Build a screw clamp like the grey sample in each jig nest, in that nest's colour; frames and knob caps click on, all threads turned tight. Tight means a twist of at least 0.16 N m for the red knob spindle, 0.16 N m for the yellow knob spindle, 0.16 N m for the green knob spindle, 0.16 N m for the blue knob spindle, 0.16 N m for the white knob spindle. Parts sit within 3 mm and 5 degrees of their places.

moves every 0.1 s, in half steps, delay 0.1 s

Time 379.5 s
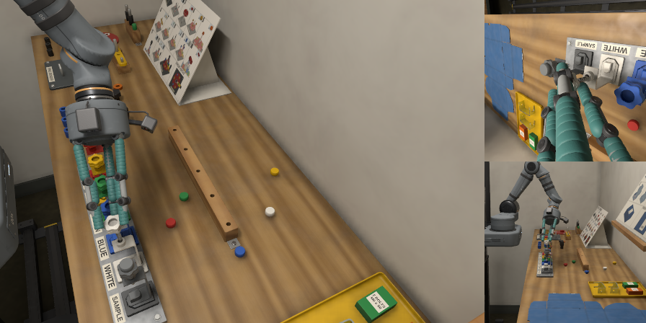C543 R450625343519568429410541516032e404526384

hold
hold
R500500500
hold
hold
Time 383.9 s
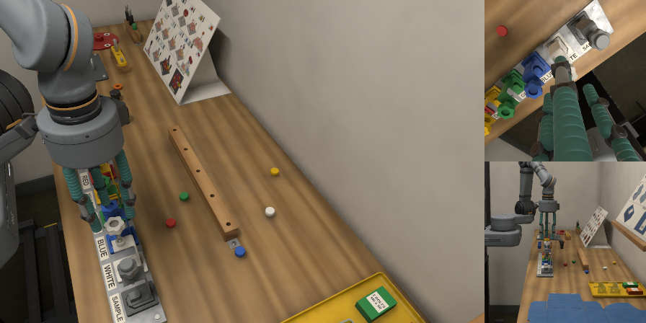C543 R451619342501600498558498418050e404516369

R499508496
R498504498500498500500
hold
hold
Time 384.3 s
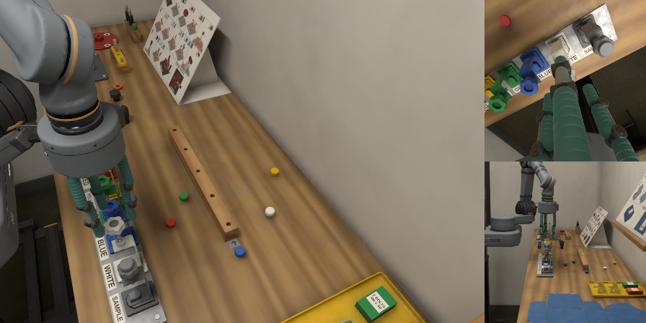C543 R451620341500600500565500424050e407517367

hold
R500508500498464500500
R502516500500426500492
R502524500500412500500
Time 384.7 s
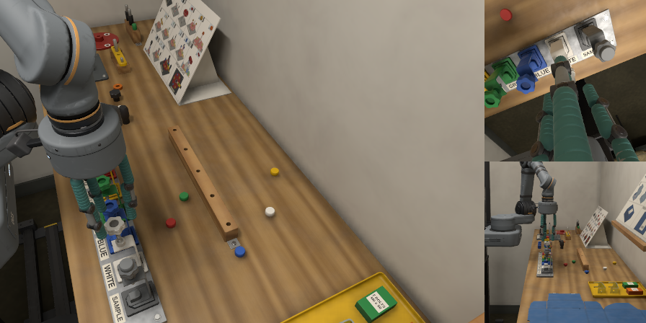C543 R451621341500600500578500437050e407517367

R500526500500412500500
R500520500500412500500
R500510500500418500485
R500504500500448500500e494506499
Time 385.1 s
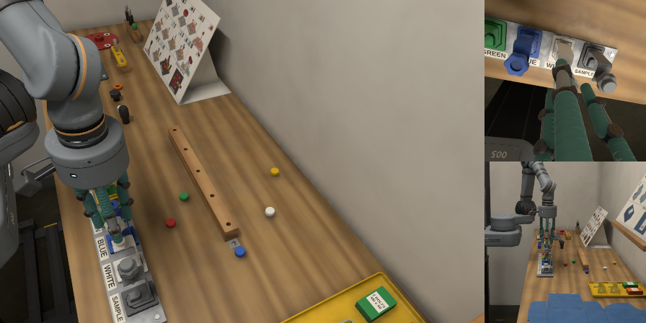C543 R451626341500600500600500505039e410517365

hold
R498500500500498498500
hold
R502500500500500500492
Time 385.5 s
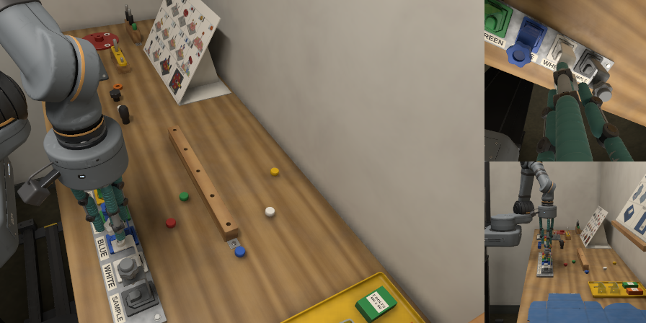C543 R451626341500600500599500513032e409518365

R500500500500506500500
R500500500500540500500
R500500500500578500500
R500500500500600500500
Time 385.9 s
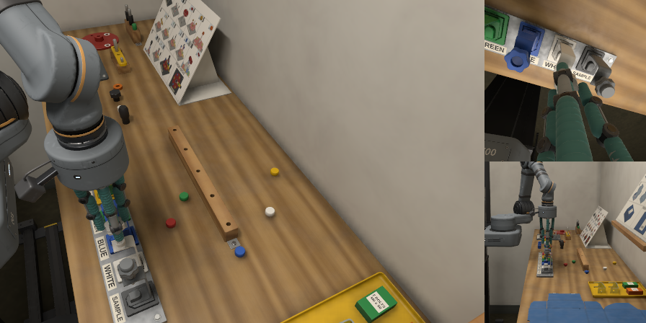C543 R451626341500600500600500493032e410518365

R500500500500608500500
R500500500500612500500
R500500500500614500500
R500500500500614500500
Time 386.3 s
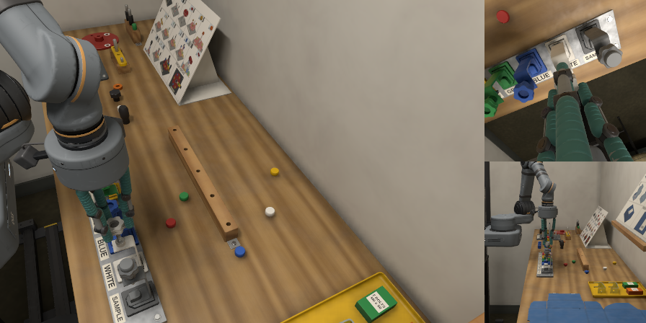C543 R451626341500600500564500423032e410518365

R500500500500612500500
R500500500500612500500
R500500500500612500500
R500500500500614500500
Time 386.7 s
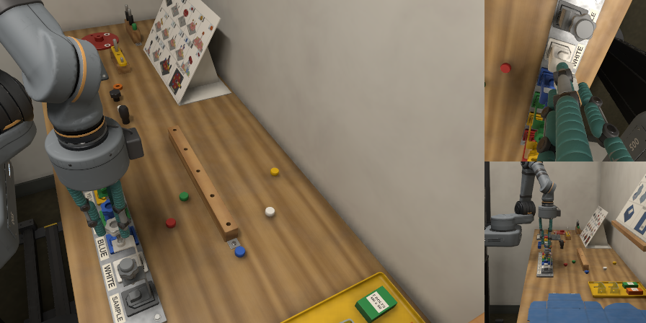C543 R451627341500600500485500401032e410518365

R500500500500614500500
R500500500500612500500
R500500500500612500500
R500500500500614500500
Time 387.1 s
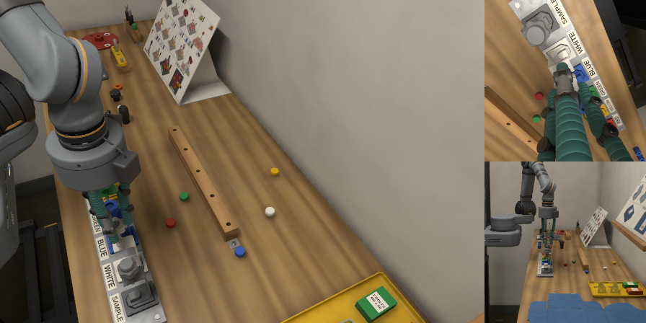C543 R451627341500600500416500445032e410517365

R500500500500614500500
R500500500500612498500
R500500500500614498500
R500500500500612500500
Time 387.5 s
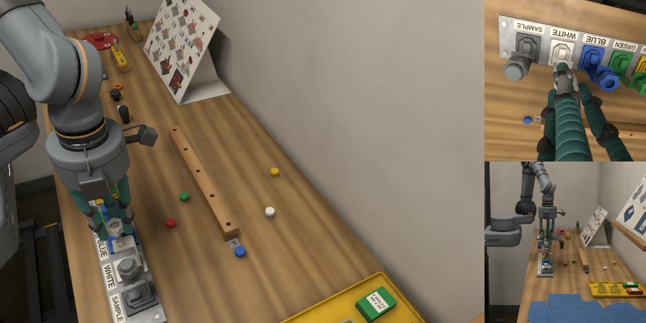C543 R451627341500600500404500527032e411517365

R500500500500612500500
R500500500500612500500
R500500500500614498500
R500500500500614500500
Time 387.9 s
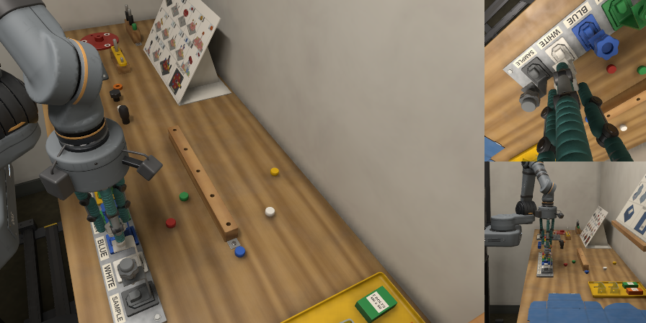C543 R451627341500600500466500594032e411517365

R500500500500610500500
R502500500500604500500
R500500500500594500510
R500500498500560500508
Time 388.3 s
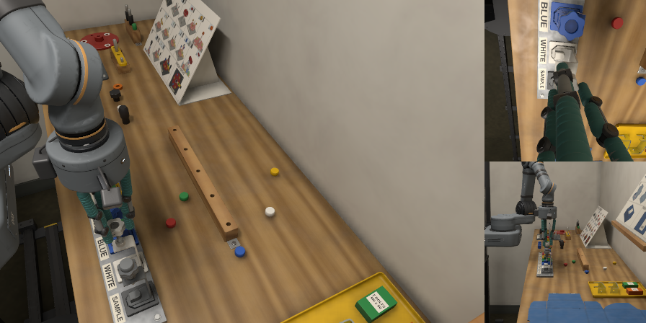C543 R451627341500600500533500594032e411517365

R500500500500524500500
R500500500500506500500
hold
hold
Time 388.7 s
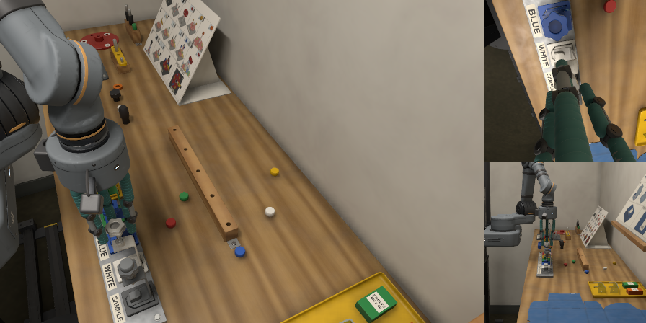C543 R451627341500600500551500586040e411517365

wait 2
R500500500500458500500
R500500500500414500500
R500500500500392500500
R500500500500384500500
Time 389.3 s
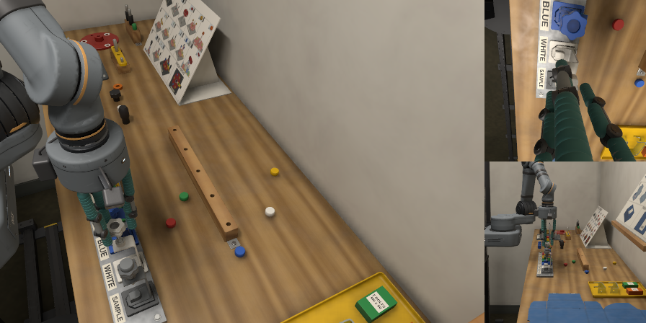C543 R451627341500600500502500600040e411517365

R500500500500380500500
R500500500500380500500
R500500500500380500500
R500500500500380500500
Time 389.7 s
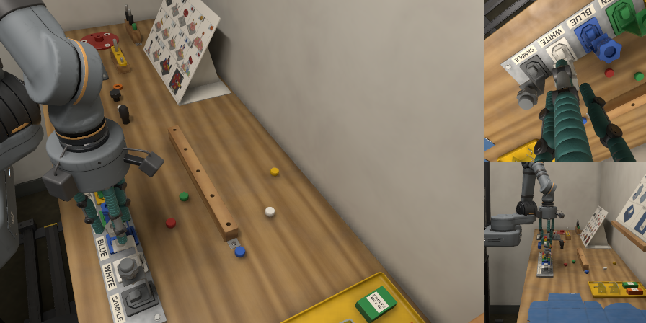C543 R451627341500600500431500572040e411517365

R500500500500380500500
R500500500500380500500
R500500500500378500500
R500500500500380502500
